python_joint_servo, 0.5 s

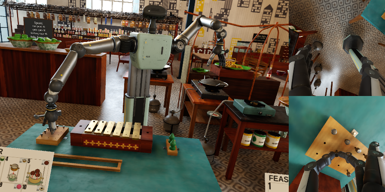R joints 67 79 -122 56 -44 20 -118, 268 -753 860, -9 -3 -100, -96 -27 9, 6, tips 0 -13 143, 23 90 140, 0 10 145, -23 90 139. L joints 21 134 -11 127 -74 41 -150, 314 462 1306, 0 0 -100, 0 -100 0, 126, tips 0 76 145, 23 -74 147, 0 -74 147, -23 -74 147. Torso joints 890. Base. Camera 1542 -759 1517, -85 43 -31, 42 90 9
right.servo_j([1.173, 1.382, -2.135, 0.983, -0.761, 0.352, -2.053])
right.gripper.move(0.006)
right.move_thumb(0.000, -0.013, 0.143)
right.move_index(0.023, 0.090, 0.140)
right.move_middle(0.000, 0.010, 0.145)
right.move_ring(-0.023, 0.090, 0.139)
left.servo_j([0.358, 2.336, -0.189, 2.211, -1.288, 0.709, -2.614])
left.gripper.move(0.126)
left.move_thumb(0.000, 0.076, 0.145)
left.move_index(0.023, -0.074, 0.147)
left.move_middle(0.000, -0.074, 0.147)
left.move_ring(-0.023, -0.074, 0.147)
torso.move(0.890)
base.move(0.000, 0.000, 0.000)

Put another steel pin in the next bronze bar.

right.servo_j([1.227, 1.423, -2.120, 1.027, -0.821, 0.315, -2.086])
right.gripper.move(0.000)
right.move_thumb(0.000, 0.012, 0.128)
right.move_index(0.023, 0.090, 0.139)
right.move_middle(0.000, -0.027, 0.118)
right.move_ring(-0.023, 0.086, 0.141)
left.servo_j([0.360, 2.335, -0.191, 2.211, -1.288, 0.709, -2.615])
